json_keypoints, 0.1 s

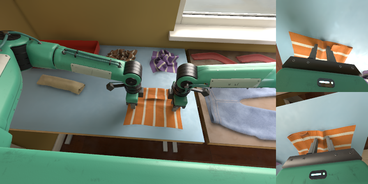R 461 -144 13, 0 0 -100, -100 0 0, 30. L 461 51 13, 0 1 -100, 100 0 0, 31. Base. Head 4 54. Camera 126 5 574, 58 4 -81, 7 -100 0
{"right": {"points": [460.9, -144.4, 133.3, 485.9, -144.3, 13.3, 436.0, -144.1, 13.3]}, "left": {"points": [461.0, 50.3, 133.4, 486.1, 50.9, 13.4, 435.6, 51.1, 13.4]}, "base": [0.0, 0.0, 0.000], "head": [0.071, 0.942]}

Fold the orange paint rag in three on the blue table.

{"right": {"points": [464.4, -145.4, 129.5, 486.8, -145.2, 9.6, 442.7, -145.1, 9.5]}, "left": {"points": [464.7, 50.3, 130.7, 486.9, 50.9, 10.7, 442.3, 51.1, 10.7]}, "base": [0.1, 0.0, 0.000]}
